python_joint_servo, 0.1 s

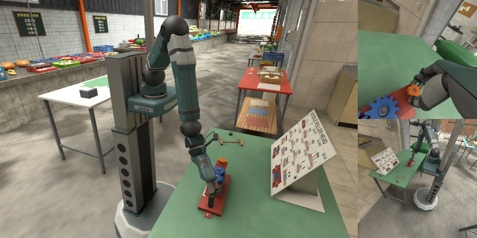R joints 40 44 119 -21 24, 485 -321 107, 21 14 -97, 52 -85 -1, 22, tips 11 28 124, 25 65 126, 6 66 125. Torso joints 729. Base. Camera 590 -863 652, -37 82 -44, 91 41 1
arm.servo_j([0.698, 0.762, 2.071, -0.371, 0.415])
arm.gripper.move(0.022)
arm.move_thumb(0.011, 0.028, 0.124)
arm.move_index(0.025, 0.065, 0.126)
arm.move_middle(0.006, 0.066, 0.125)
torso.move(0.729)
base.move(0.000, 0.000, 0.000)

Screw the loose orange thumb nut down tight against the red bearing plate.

arm.servo_j([0.699, 0.763, 2.071, -0.371, 0.417])
arm.gripper.move(0.024)
arm.move_thumb(0.011, 0.026, 0.124)
arm.move_index(0.025, 0.067, 0.126)
arm.move_middle(0.006, 0.068, 0.125)
